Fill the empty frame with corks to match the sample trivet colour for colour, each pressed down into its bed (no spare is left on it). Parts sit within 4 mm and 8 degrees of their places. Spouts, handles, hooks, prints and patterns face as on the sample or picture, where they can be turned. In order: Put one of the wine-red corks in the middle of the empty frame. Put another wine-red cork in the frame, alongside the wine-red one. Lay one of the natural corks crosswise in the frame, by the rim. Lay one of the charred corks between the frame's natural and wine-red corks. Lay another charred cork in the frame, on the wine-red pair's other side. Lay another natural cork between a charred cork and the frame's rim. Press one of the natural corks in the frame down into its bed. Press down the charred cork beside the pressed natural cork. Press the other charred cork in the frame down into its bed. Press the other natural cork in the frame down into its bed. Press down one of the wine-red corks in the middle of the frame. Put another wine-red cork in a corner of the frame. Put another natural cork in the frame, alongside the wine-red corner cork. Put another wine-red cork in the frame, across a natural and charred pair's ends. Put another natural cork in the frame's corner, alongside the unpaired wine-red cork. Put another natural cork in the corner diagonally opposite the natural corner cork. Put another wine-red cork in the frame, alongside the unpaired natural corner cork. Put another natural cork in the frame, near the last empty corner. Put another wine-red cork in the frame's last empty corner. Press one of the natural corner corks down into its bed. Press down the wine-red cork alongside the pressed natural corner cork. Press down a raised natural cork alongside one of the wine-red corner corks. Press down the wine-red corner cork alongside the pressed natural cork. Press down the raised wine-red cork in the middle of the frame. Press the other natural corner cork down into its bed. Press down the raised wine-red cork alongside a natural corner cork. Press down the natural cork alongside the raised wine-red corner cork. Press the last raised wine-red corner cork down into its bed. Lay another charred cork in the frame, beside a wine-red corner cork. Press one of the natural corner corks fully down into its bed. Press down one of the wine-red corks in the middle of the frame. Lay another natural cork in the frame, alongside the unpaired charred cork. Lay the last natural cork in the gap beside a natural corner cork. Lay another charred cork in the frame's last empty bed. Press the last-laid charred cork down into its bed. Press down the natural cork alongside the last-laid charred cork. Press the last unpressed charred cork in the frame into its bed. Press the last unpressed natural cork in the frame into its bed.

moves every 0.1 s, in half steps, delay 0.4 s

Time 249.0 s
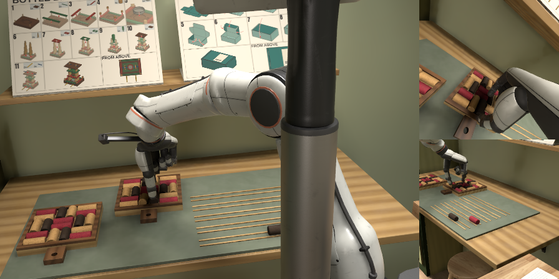C522 R451639523500600505490495599036t521526677i521607679m509562604r486558591l470556581e526549412

R503498499498500499500t500510500i501487500
R503498499498500499500t500510500i500495500
Rt500509500i500495500
R504498499498500499500t501508498i502489497m500500499r500500499l500500499
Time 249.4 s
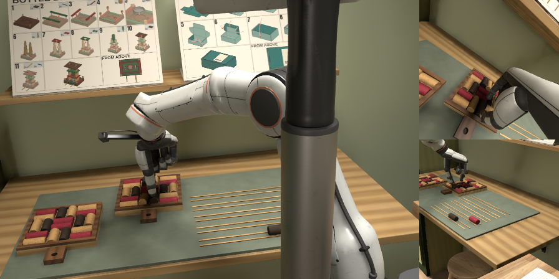C522 R451638523499600504490496599018t521538677i521593678m509561605r486557593l470556585e526549412

R503498499t500501500i500498500m500500501r500500501l500499500
R503498499497500501500t501506498i501495498m500500499r499500500l500500499
R503498499t501514496i502489496m500500496r500501497l501501497
Rt500499501i500503501m500501500r500500501l501500500
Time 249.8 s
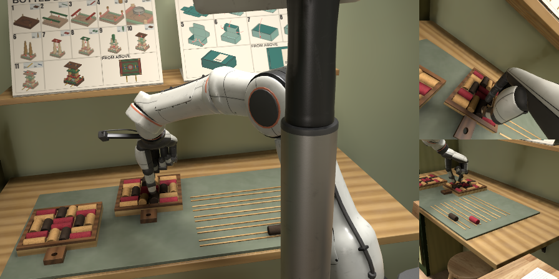C522 R451638523500600502490498599000t521551676i523581678m509562605r486557593l470556585e526549413

R502500501498500499500i499507502m500500502r500500501
R502502501t499494502m500500503
R503512499i499503501l500500501
R503526497
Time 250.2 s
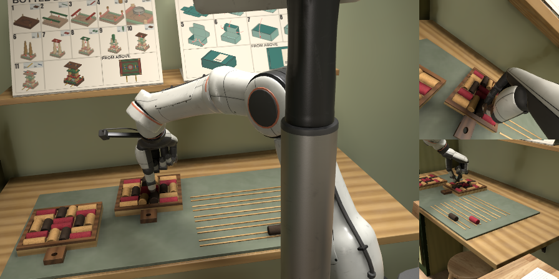C522 R451638523500600501490499600000t522557675i524574676m509562603r486557592l470556583e526550413

R501536496
R501534498
R505528498
R507526498
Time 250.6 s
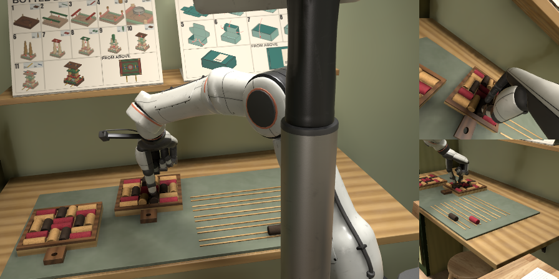C522 R451641523500600500490500600000t521551677i523582678m509562606r486557594l470555585e525550414

R506510500
R506482500
R490468498t500499500
R462470499
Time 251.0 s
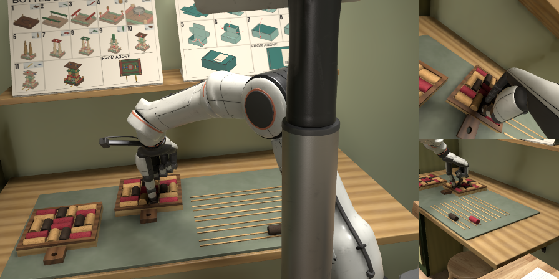C522 R451644523499600501490499599000t521552677i522582678m509562606r486557594l470555585e524551415

R458494500500498500500
R478514501
R497516497
R503510492
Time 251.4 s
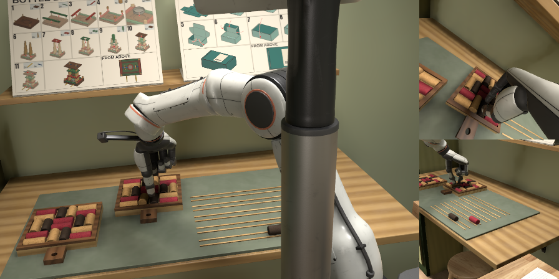C522 R447640523500600500490500600000t521551677i523582678m509562606r486557594l470555585e523551415

R503512491
R504516489
R505524491
R504534495t500494502
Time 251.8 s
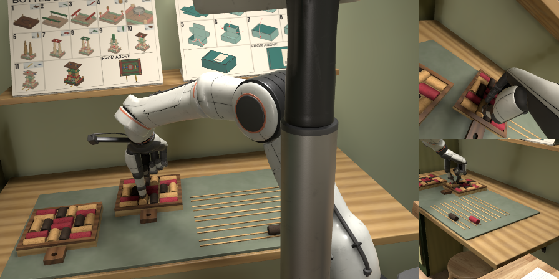C522 R444642523500600500489500599000t521552676i523582678m509562606r486557594l470555585e521553417

R505540498t500492503
Rt501491503
R506524500t501490504
R506496502t501488504
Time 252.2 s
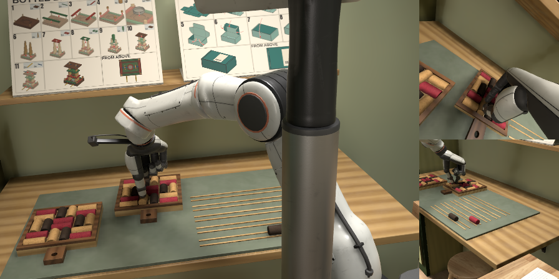C522 R444642522499600501489499599000t521556675i523582678m509562606r486557594l470555585e521552416

R504482501t501487504
R503482499t500488503
Rt500500499
Rt499505498
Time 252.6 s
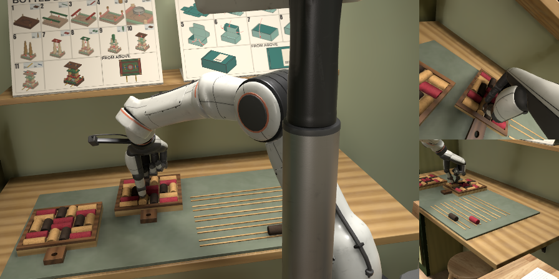C522 R444642522499600500489500599000t522556676i523582678m509562606r486557594l470555585e521552416

Rt499507498
R504500495
R504502489
R504506489
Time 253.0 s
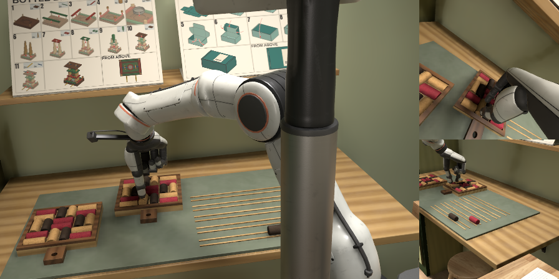C522 R444640522500600500489500599004t522547678i523582678m509562606r486557594l470555585e522552416

R502510494
R503510499
hold
hold
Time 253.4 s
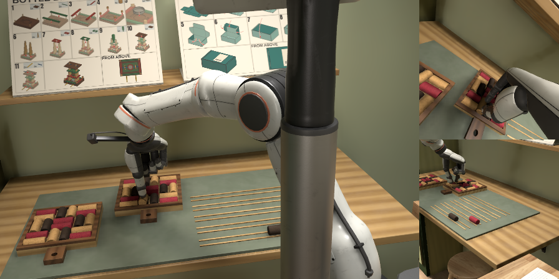C522 R444641521500600500489500599000t521551677i523582678m509562606r486557594l470555585e522551415

hold
R504502495504500499500
R503504492510500502500
R504504489512500502500
R504506489511500500500
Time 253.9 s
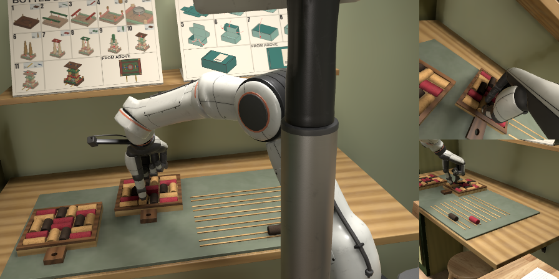C522 R444642521500600500489500599000t521551677i523582678m509562606r486557594l470555585e522552415

R503506492506500500500t500497500
hold
Rt501495501
hold
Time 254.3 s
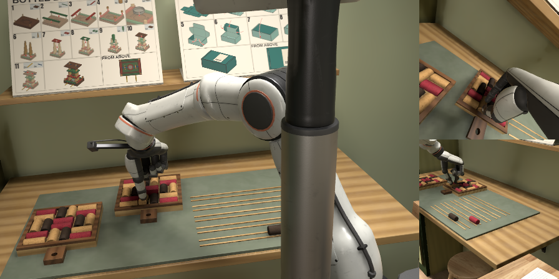C522 R445642520499600507489493599000t521553676i523582678m509562606r486557594l470555585e523550412

Rt501495502
R503502503503500499500
R502502507504500499500
R502502507506500502500t501500500
R504504508506500502500t501502500
